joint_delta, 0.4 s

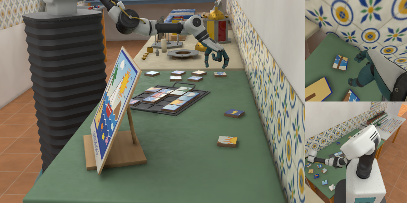R joints 22 31 60 5 -57 43, 491 -572 864, -1 2 -100, 64 -77 -2, 65, tips 15 7 124, 24 87 126, 6 86 125, -10 40 66, -22 39 60. Torso joints 451. Base. Camera -856 -2083 1341, 52 80 -31, 83 -55 -4

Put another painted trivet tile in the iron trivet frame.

R589469363557612294501t500500500i500500500m500500500r500500499l500500500 B500500500
